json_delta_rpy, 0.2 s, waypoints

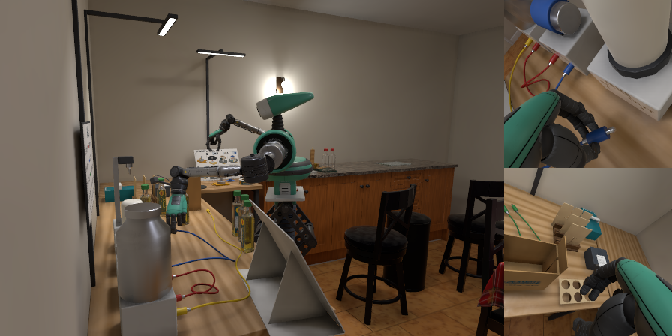R 436 -383 353, 0 0 -100, 100 -4 0, 32, tips 14 23 124, 24 70 125, 6 70 126, -10 40 66, -22 39 59. L 407 476 116, 6 -21 -98, 14 -97 21, 11, tips 14 -34 124, 24 -60 125, 6 -59 125, -10 -43 56, -22 -42 51. Base. Camera -40 1687 547, 11 -98 -15, -99 -11 1

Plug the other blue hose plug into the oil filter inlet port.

{"right": {"position": {"x": 0.3, "y": -0.2, "z": -0.2}, "thumb": {"thumb_x": 0.1, "thumb_y": 0.0, "thumb_z": 0.0}, "ring": {"ring_x": 0.0, "ring_y": 0.0, "ring_z": -0.4}, "little": {"little_x": 0.6, "little_y": 0.2, "little_z": -0.8}}, "left": {"position": {"x": -4.6, "y": 2.6, "z": 6.3}, "rotation": {"roll": -7.4, "pitch": -0.7, "yaw": 5.1}, "grip": 0.00, "thumb": {"thumb_x": 2.0, "thumb_y": -18.9, "thumb_z": -6.9}, "index": {"index_x": -1.4, "index_y": 9.9, "index_z": -4.0}, "middle": {"middle_x": -0.4, "middle_y": 9.0, "middle_z": -4.0}, "ring": {"ring_x": -0.1, "ring_y": -0.3, "ring_z": -0.1}, "little": {"little_x": 0.4, "little_y": 0.0, "little_z": 0.0}}, "base": {"forward": 0.1, "left": -0.1, "turn_left": 0.0}}
